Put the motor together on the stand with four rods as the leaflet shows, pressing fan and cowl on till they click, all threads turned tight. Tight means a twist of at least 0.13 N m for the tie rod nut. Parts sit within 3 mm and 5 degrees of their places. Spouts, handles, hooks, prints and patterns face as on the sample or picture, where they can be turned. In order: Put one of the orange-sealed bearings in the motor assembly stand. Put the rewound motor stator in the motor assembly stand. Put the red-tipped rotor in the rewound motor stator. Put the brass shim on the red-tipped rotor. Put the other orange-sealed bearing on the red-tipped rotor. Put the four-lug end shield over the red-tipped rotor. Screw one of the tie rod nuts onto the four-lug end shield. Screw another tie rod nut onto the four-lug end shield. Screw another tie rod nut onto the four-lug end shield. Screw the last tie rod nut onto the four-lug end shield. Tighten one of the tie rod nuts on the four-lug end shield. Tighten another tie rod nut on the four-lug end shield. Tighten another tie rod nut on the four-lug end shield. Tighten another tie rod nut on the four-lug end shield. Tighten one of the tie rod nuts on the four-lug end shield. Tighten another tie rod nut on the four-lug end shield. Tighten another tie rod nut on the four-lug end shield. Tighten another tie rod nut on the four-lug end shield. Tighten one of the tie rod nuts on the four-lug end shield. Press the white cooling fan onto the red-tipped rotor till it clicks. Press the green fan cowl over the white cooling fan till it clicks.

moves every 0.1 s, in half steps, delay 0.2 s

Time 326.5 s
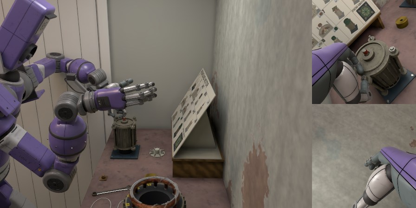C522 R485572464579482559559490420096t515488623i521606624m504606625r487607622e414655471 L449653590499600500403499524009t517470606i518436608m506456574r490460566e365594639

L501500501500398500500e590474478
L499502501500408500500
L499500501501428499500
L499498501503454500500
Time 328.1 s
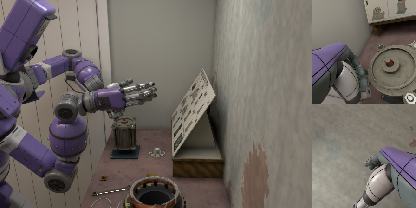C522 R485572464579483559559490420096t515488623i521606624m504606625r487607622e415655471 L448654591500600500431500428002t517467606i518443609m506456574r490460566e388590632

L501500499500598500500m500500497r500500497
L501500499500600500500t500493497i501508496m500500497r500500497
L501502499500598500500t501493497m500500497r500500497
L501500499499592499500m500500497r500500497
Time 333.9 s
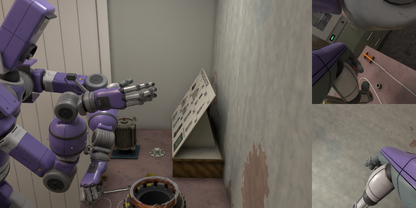C522 R485572464579482559558490419096t515488623i521606624m504606625r487607622e414655472 L445677461519595477537515592012t518472607i517434608m507457574r490459566e433604559

L503506497504500502500
L504514493508500506500
L507528487515502513500e491542467
L512538486524502519500e486556447
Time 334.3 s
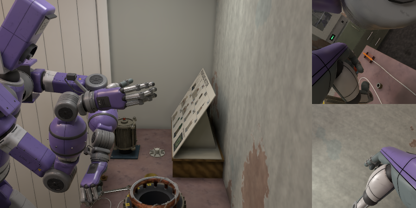C522 R485572464579482559559490420096t515488623i521606624m504606625r487607622e414655471 L445677461519596478537514592012t518472607i517434608m507457574r490459566e433604558

L512546483526502522500e479558432
L510550482524500519500e472554424
L506546489517500512500e473546443
L503538497507500504500e480536470
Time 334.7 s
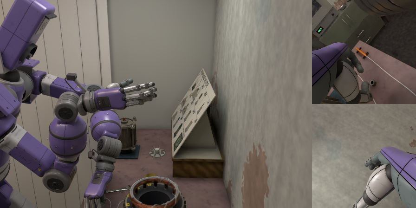C522 R485572464579483559558490419096t515488623i521606624m504606625r487607622e414655472 L447685459507600492537505593012t518472607i517434608m507457574r490459566e430614548

L501530501e486530488
L501520501e492522494
L500512500
hold
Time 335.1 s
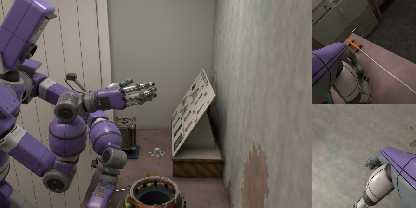C522 R485572464579482559559490419096t515488623i521606624m504606625r487607622e414655472 L447694457500600500537500593012t518472607i517434608m507457574r490459566e425623540

hold
hold
Lt500497500i500503500
Lt500495500i501505500
hold
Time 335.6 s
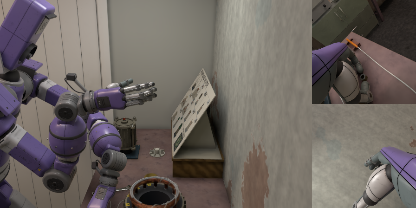C522 R485572464579482559559490420096t515488623i521606624m504606625r487607622e414655472 L447695457501600500537500593012t518472607i517434608m507457574r490459566e425625540

Lt500497500i501505500
Lt500498500i500505500
Lt500498500i500505500
Lt500498500i500505500
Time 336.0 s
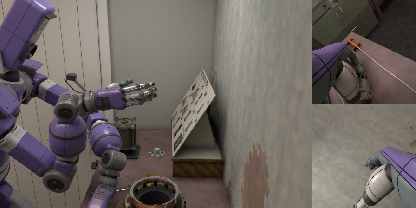C522 R485572464579482559559490420096t515488623i521606624m504606625r487607622e414655471 L447695457501600500537500593004t518467607i518440608m507457574r490459566e425624540

Lt500500499i500502499m500500499
Lt501497497i501503497m500500497r500500498
Lt501494496i501505496r500500497
Lm500500497
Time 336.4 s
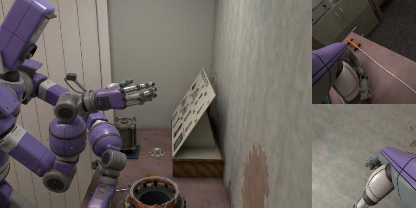C522 R485572464579482559559490420096t515488623i521606624m504606625r487607622e414655471 L447695457501600500537500593002t517468607i518443608m507457574r490459566e425624540

Lt500494498i501507497m500500497r500500497
Lm500500497r500500497
Lm500500497
Lt500494497m500500497r500500497
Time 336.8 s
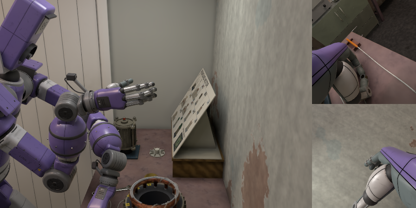C522 R485572464579482559559490420096t515488623i521606624m504606625r487607622e414655471 L447695457501600500537500593001t518466606i518443608m507457570r490459562e425624540

L500498500
L500492500m500500497r500499497
L500482500
L500466500e505494511
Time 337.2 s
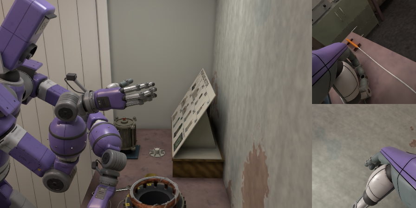C522 R485572464579482559559490420096t515488623i521606624m504606625r487607622e414655472 L447695457501600500537500593001t518466606i518443608m507457566r490459558e425624540

L503450503500498500500m500499498r500499499e508494520
L505436517500482500500e519484549
L508430537501464501500e526470580
L510440557501444501500e521474604
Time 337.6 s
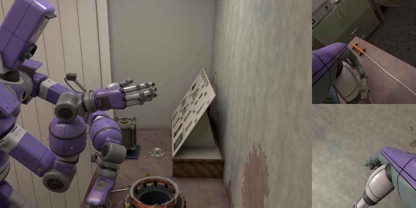C522 R485572464579482559559490420096t515488623i521606624m504606625r487607622e414655471 L447686458501600500535500594001t518466606i518443608m507456564r490458557e426623542

L512460571500428500500e514476611
L514472575499422501500
L512476577499422501500
L512478574499422501500
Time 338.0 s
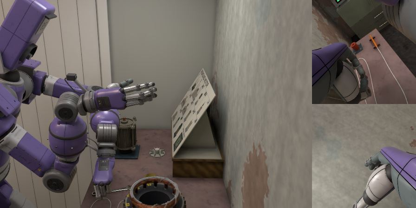C522 R485572464579483559559490420096t515488623i521606624m504606625r487607622e414655471 L450675471501600501492499600002t518466606i518443608m507456563r490458556e431617563

L512480574499420501500
L515480574501420501500
L516480575501420501500
L515480577501420501500
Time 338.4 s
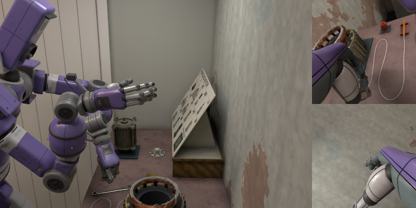C522 R485572464579482559559490420096t515488623i521606624m504606625r487607622e414655471 L453670487501600500438500579002t518466606i518443608m507456563r490458556e429615580

L515480577500422500500e492502521
L516480575501422501500e497498511
L516480575503420500500e501490504
L514482575503420500500e503488500
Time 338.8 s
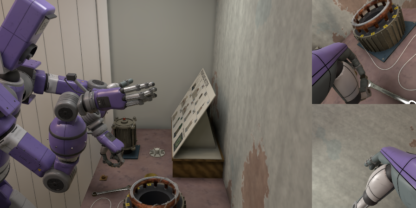C522 R485572464579483559559490420096t515488623i521606624m504606625r487607622e414655471 L456666504500600500405500531002t518466606i518443608m507456563r490458556e426617587

L514480575503422500500e501494499
L515480577503422503500e504490499
L514482575503422503500e510462499
L515480577501420501500e513436502
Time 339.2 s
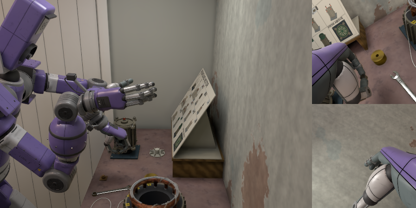C522 R485572464579482559559490420096t515488623i521606624m504606625r487607622e414655471 L459661520501600500403501474002t518466606i518443608m507456563r490458556e426616589

L514480575501422501500e511426500
L515480577503420503500t500494498i501508496r500499499e508424500
L516478578503420500500e504422502
L515480577503422500500e500426500
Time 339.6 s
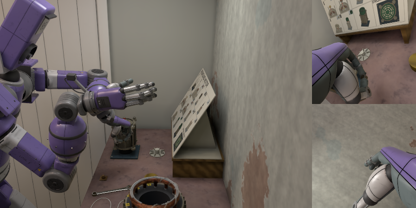C522 R485572464579482559559490419096t515488623i521606624m504606625r487607622e414655471 L462657537500600500434500425002t518466606i518443608m507456563r490458556e428605590

L514480575501422501500e497430500
L512478568501428501500e496438496
L513482563503436500500e494446494
L511484550501448499500e495452491
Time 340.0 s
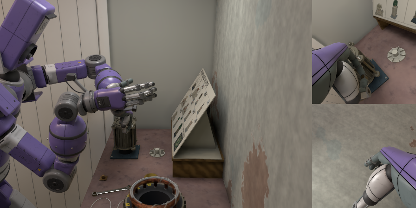C522 R485572464579483559559490420096t515488623i521606624m504606625r487607622e414655472 L465653553499600501487501401002t517466606i518443608m507456563r490457555e428589591

L509490541500456500500e495460491
L507488540500460500500e496464490
L508490537500464500500e497478494
L504494521500478500500e499492499
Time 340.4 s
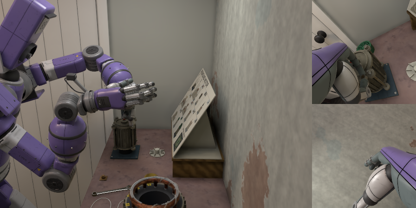C522 R485572464579482559559490419096t515488623i521606624m504606625r487607622e414655472 L468649564499600501525501403002t517466606i518443608m507456563r490457555e427578589

L501498507e500500500
Le501502499
L500500500
hold
hold
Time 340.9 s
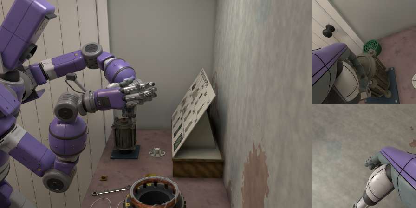C522 R485572464579482559559490420096t515488623i521606624m504606625r487607622e414655472 L468648568499600501538501407002t517466606i518443608m507456563r490457555e426576589

L501504499504500502500
L501510499507500502500
L501514499506500503500
L500514500504500502500
L500514500
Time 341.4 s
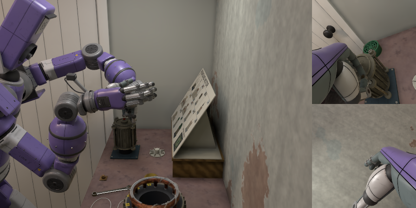C522 R485572464579483559559490419096t515488623i521606624m504606625r487607622e414655472 L468649568498600504538504407002t517466606i518443608m507456563r490457555e427576587

L500512500
L500512500
L500514500
hold
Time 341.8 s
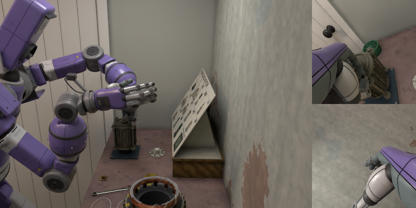C522 R485572464579483559559490420096t515488623i521606624m504606625r487607622e414655472 L468652568498600506538506408002t517466606i518443608m507456563r490457555e428578586

hold
hold
L501504501500522500500
L500504503500550500500
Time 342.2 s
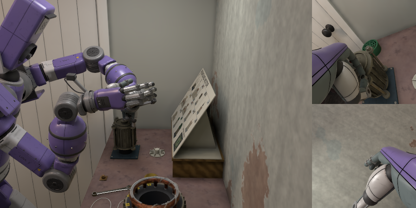C522 R485572464579482559559490420096t515488623i521606624m504606625r487607622e414655471 L468653568498600506538506408002t517466606i518443608m507456563r490457555e428579586

L501504504499578501500
L501504504500596503500e473470547
L501502504501606501500
L503502503500610500500e453492581
